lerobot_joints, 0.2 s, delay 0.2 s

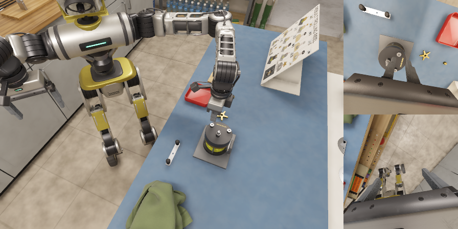R joints 138 53 -109 115 -56 97 -120, 344 -211 309, 0 0 -100, 0 -100 0, 110. L joints 102 57 -97 89 96 -93 -104, 480 332 175, 0 0 -100, -71 71 0, 27. Torso joints 379. Base. Camera 862 25 793, -57 21 -79, 36 93 -2
{"right_j1.pos": 137.7, "right_j2.pos": 52.9, "right_j3.pos": -108.7, "right_j4.pos": 115.3, "right_j5.pos": -56.4, "right_j6.pos": 96.8, "right_j7.pos": -120.3, "right_grip.pos": 100, "left_j1.pos": 101.7, "left_j2.pos": 57.4, "left_j3.pos": -97.1, "left_j4.pos": 88.6, "left_j5.pos": 96.1, "left_j6.pos": -93.2, "left_j7.pos": -104.0, "left_grip.pos": 24, "t1.pos": 379.4, "forward.pos": 0.0, "left.pos": 0.0, "turn_left.pos": 0.0}

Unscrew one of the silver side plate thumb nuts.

{"right_j1.pos": 137.8, "right_j2.pos": 52.9, "right_j3.pos": -108.7, "right_j4.pos": 115.1, "right_j5.pos": -56.3, "right_j6.pos": 97.0, "right_j7.pos": -120.4, "right_grip.pos": 100, "left_j1.pos": 102.3, "left_j2.pos": 56.4, "left_j3.pos": -98.0, "left_j4.pos": 88.1, "left_j5.pos": 96.6, "left_j6.pos": -92.7, "left_j7.pos": -108.0, "left_grip.pos": 24, "t1.pos": 377.9, "forward.pos": 0.1, "left.pos": 0.0, "turn_left.pos": 0.0}
